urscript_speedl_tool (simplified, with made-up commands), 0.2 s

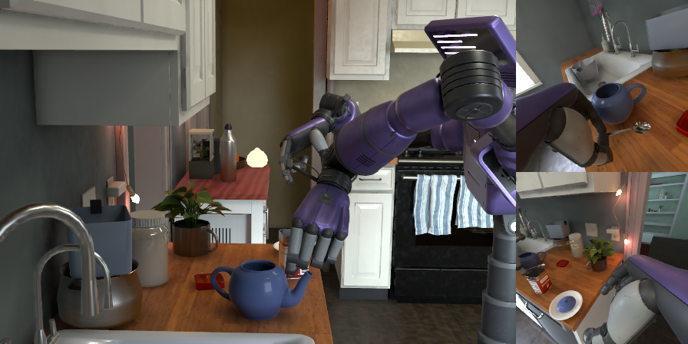R 166 414 2152, 12 79 -61, -98 0 -19, 62, tips 26 21 217, 26 143 220, 11 76 130, -17 70 116, -37 68 104. L 86 544 1552, -29 96 -5, 19 11 98, 0, tips 29 -68 195, 32 -92 198, 12 -77 116, -18 -73 103, -38 -72 93. Camera 608, 0 18 98, 100 -1 0

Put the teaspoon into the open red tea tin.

right: speedl(in_tool([0.000, 0.000, 0.000, 0.00, 0.00, 0.00]), a=5)
right: rq_move(161)
right: set_thumb([0.000, 0.000, 0.000])
right: set_index([0.000, 0.000, 0.000])
right: set_middle([0.000, 0.000, 0.000])
right: set_ring([0.000, 0.000, 0.000])
right: set_little([0.000, 0.000, 0.000])
left: speedl(in_tool([0.039, -0.001, -0.103, 0.20, -0.23, 0.58]), a=5)
left: rq_move(255)
left: set_thumb([0.004, -0.005, 0.000])
left: set_index([0.004, 0.005, 0.000])
left: set_middle([0.000, 0.000, -0.010])
left: set_ring([0.002, -0.003, -0.011])
left: set_little([0.000, -0.002, -0.006])
